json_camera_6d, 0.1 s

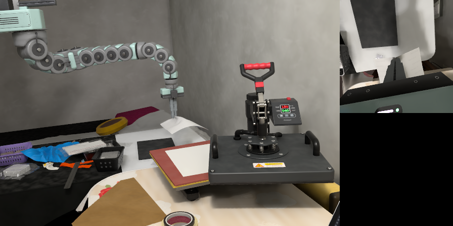R 21 12 1797, 8 97 23, 96 -14 24, 2. Base. Camera 1382, -8 -97 -24
{"arm": {"position": [0.021, 0.012, 1.797], "rotation": [-0.263, -0.205, 0.943, 0.962, -0.135, 0.239], "gripper": 0.002}, "base": [0.000, 0.000, 0.000]}

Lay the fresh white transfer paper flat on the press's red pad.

{"arm": {"position": [0.030, 0.035, 1.770], "rotation": [-0.262, -0.206, 0.943, 0.962, -0.135, 0.237], "gripper": 0.005}, "base": [0.000, 0.000, 0.000]}
